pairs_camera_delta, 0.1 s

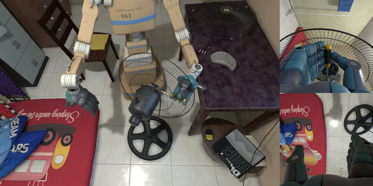R -384 87 1048, -8 56 82, 99 10 2, 156, tips 0 -96 181, 43 93 184, 14 93 184, -14 93 184, -43 93 184. L 239 26 964, -55 69 -48, 0 -57 -82, 16, tips 0 27 180, 43 -15 183, 14 -16 183, -14 -16 183, -43 -15 183. Camera 1695, -9 -51 -86

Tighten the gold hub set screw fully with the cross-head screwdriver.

R: position x=+0 y=+0 z=+0 rotation rx=+0.0 ry=+0.0 rz=+0.0 | L: position x=-1 y=-1 z=+0 rotation rx=-0.6 ry=+0.0 rz=+0.2 grip=-15 thumb thumb_x=+0 thumb_y=-26 thumb_z=-11 index index_x=+0 index_y=+10 index_z=-3 middle middle_x=+0 middle_y=+11 middle_z=-4 ring ring_x=+0 ring_y=+11 ring_z=-4 little little_x=+0 little_y=+11 little_z=-5
